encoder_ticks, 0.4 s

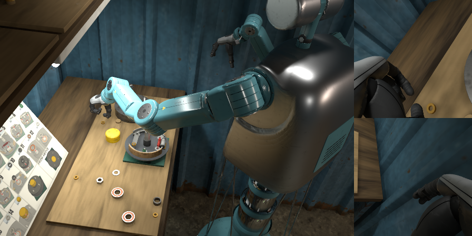R joints 37 17 -23 127 16 -115 32, 454 -171 253, 0 0 -100, 100 0 0, 96, tips 15 -12 123, 21 106 124, 4 106 125. L joints 53 28 -47 53 25 -56 46, 637 345 52, -1 -1 -100, -92 -39 1, 9, tips 17 -30 106, 18 -64 108, 7 -44 74. Torso joints 405. Base. Camera -364 869 962, 56 -54 -63, -65 -76 7
2469,2246,1781,3489,2230,736,2416,96,15,-12,123,21,106,124,4,106,125,2650,2363,1511,2647,2329,1416,2574,9,17,-30,106,18,-64,108,7,-44,74,405,0,0,2048

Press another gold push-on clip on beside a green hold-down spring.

2468,2246,1781,3488,2230,737,2415,96,15,-12,123,21,106,124,4,106,125,2645,2350,1508,2619,2315,1441,2578,14,17,-27,106,18,-67,108,7,-44,73,405,0,0,2048
